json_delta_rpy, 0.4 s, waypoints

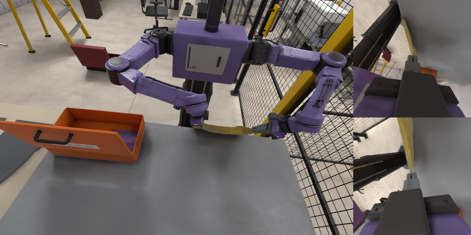R 379 5 1044, -33 18 -93, 94 -1 -34, 2. L 379 274 1042, -29 -50 -81, 95 -27 -17, 2. Base. Camera 858 -63 1657, -62 -5 -78, -14 99 4

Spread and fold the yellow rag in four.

{"right": {"position": {"x": 41.0, "y": -4.3, "z": -20.0}, "rotation": {"roll": 0.0, "pitch": -0.5, "yaw": 0.0}, "grip": 0.00}, "left": {"position": {"x": 41.0, "y": -4.3, "z": -20.0}, "rotation": {"roll": 0.1, "pitch": -0.5, "yaw": 0.2}, "grip": 0.00}, "base": {"forward": -0.7, "left": 0.0, "turn_left": 0.0}}
